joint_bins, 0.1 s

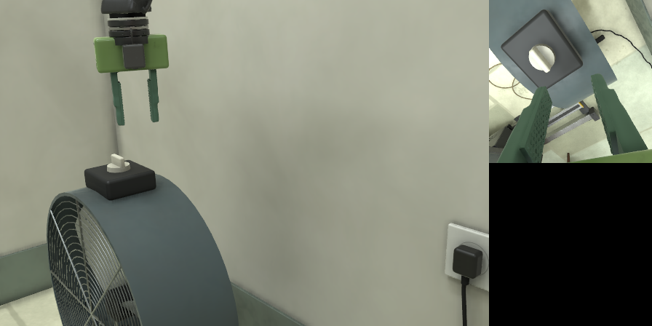R joints -6 56 90 0 34 -43, 946 98 604, 0 0 -100, 76 -65 0, 44. Torso joints 468. Camera 290 -532 788, 81 52 -28, 53 -85 -4

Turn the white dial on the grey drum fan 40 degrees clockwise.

126 128 129 128 126 117 89 128
